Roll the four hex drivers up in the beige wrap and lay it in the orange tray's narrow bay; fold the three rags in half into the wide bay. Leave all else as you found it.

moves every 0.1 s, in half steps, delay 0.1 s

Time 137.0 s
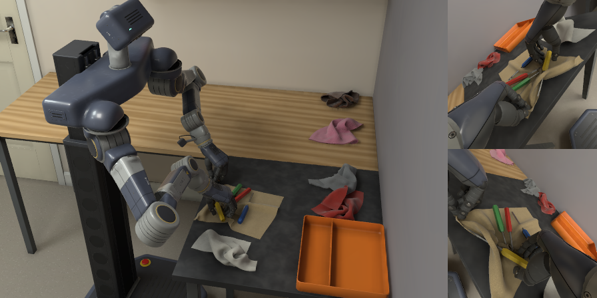C532 R494774585499600503598500522025t515527624i521567626m504566626r487567622l472569609e454715500 L488773627495600493416500555000t516455624i524450626m504454625r487453622l473451609e465716724

Rt500504500i500494500m500494500r500495500l500495500
Rt500504500i500494500m500494500r500495500l500495500
Rt500501500i500494499m500494499r500495500l500495500
Ri500498500m500498499r500493500l500494500
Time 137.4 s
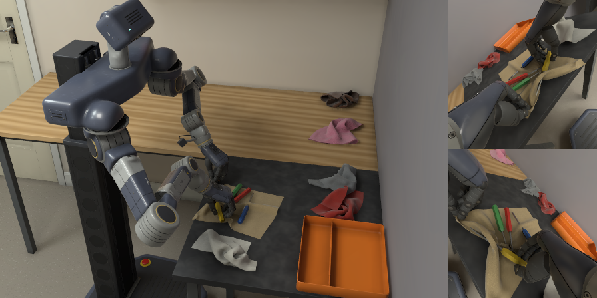C532 R494774585499600503598500522015t515530625i521560626m504560626r487561622l472563609e454715500 L488773627495600493416500555000t516455624i524450626m504454625r487453622l473451609e465716724

Rt500509498i499495499m500496499r500492500l500492500
Rt501516496i499493498m500495498
Rt501520494i499490497m501494498r501496499
Rt501520493i500490496m501494497r501496498l500498500
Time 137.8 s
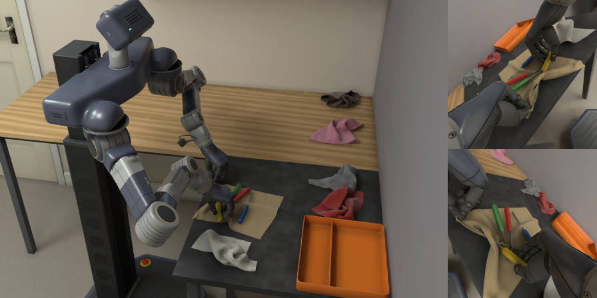C532 R494774585499600503598500522013t516530625i521558626m504558626r487555622l472555609e454715500 L488773627495600493416500555000t516455624i524450626m504454625r487453622l473451609e465716724

Ri500489496
Rt501519494
hold
hold
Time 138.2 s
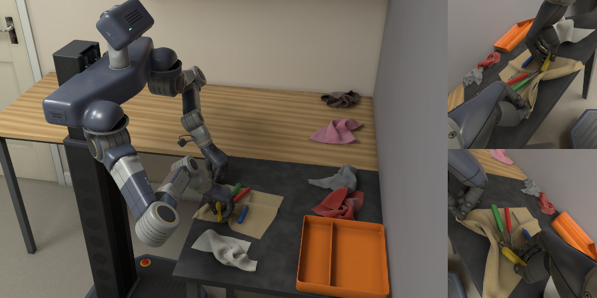C532 R494774585499600503598500522012t516531625i521558626m504557625r488554622l472553609e454715500 L488773627495600493416500555000t516455624i524450626m504454625r487453622l473451609e465716724

hold
hold
R500498494
R501496488
R501496484
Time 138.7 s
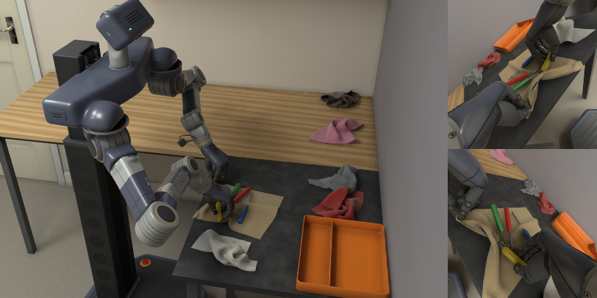C532 R494774584499600503598500522012t517531625i521558626m504557625r488554622l472553609e454714499 L488773627495600493416500555000t516455624i524450626m504454625r487453622l473451609e465716724

R501498484
R501498484
R501496484
R501496482
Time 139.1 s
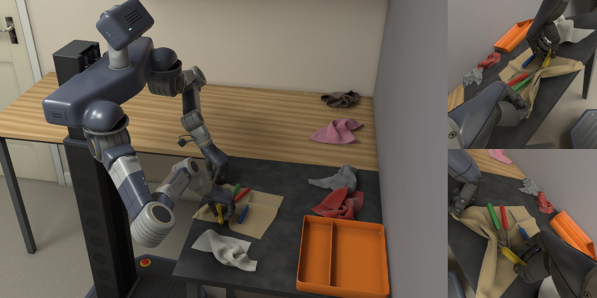C532 R495773581499600503598500522012t517531625i522558626m504557625r488554622l472553609e452712497 L488773627495600493416500555000t516455624i524450626m504454625r487453622l473451609e465716724

R503498484
R503498484
R501496484
R501496484
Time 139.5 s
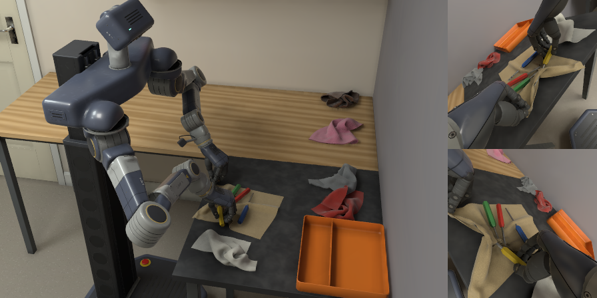C532 R495773578499600503598500522012t517531625i522558626m504557625r488554622l472553609e449710494 L488773627495600493416500555000t516455624i524450626m504454625r487453622l473451609e465716724

R501498486e493486491
R501498492e498488496
hold
hold
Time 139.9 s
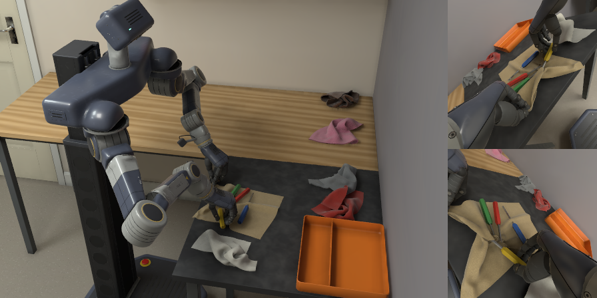C532 R496772575499600503598500522012t517531625i522558626m504557625r488554622l472553609e448708493 L488773627495600493416500555000t516455624i524450626m504454625r487453622l473451609e465716724

hold
hold
hold
hold
